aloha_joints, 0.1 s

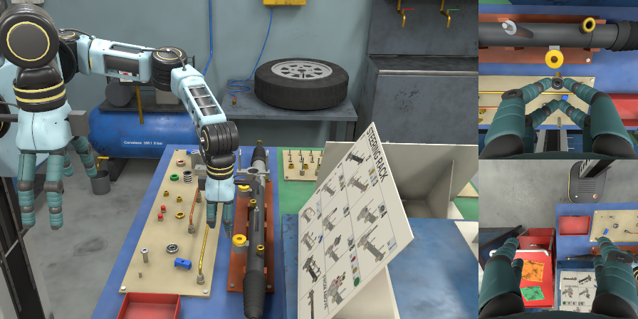R joints 30 121 -5 123 -52 97 116, 309 -362 411, 0 0 -100, 0 100 0, 112, tips 19 -66 131, 19 66 131, -19 66 131, -19 -66 131. L joints 84 4 -101 68 -90 77 -25, 496 -30 121, -1 0 -100, 1 -100 0, 14, tips 18 14 131, 19 -16 131, -19 -5 128, -19 6 128. Torso joints 865. Base. Camera 594 -893 757, -5 88 -47, 100 6 0
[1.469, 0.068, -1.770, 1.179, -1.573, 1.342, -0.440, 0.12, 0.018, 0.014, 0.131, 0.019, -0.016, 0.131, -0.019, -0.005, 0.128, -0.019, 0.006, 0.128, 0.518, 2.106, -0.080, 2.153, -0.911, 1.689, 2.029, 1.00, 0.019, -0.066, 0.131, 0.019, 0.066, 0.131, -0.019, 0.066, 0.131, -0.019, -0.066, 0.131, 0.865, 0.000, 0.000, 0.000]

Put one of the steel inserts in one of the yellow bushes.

[1.456, 0.041, -1.766, 1.058, -1.570, 1.336, -0.532, 0.00, 0.019, 0.001, 0.126, 0.019, 0.004, 0.122, -0.019, 0.005, 0.122, -0.019, -0.003, 0.123, 0.521, 2.106, -0.082, 2.154, -0.910, 1.690, 2.028, 1.00, 0.019, -0.066, 0.131, 0.019, 0.066, 0.131, -0.019, 0.066, 0.131, -0.019, -0.066, 0.131, 0.865, 0.000, 0.000, 0.000]
